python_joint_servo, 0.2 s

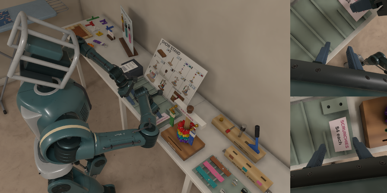R joints 74 3 -97 79 -129 75 68, 510 61 865, 41 2 -91, 25 -96 10, 69. L joints 62 64 -89 121 54 -48 -155, 425 191 872, 38 -32 -87, -65 -76 0, 43. Torso joints 428. Base. Camera 146 -750 1932, 24 65 -72, 94 -35 -1
right.servo_j([1.286, 0.056, -1.689, 1.385, -2.252, 1.310, 1.189])
right.gripper.move(0.069)
left.servo_j([1.089, 1.122, -1.556, 2.118, 0.944, -0.843, -2.697])
left.gripper.move(0.043)
torso.move(0.428)
base.move(0.000, 0.000, 0.000)

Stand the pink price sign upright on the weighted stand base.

right.servo_j([1.264, 0.051, -1.699, 1.342, -2.266, 1.279, 1.178])
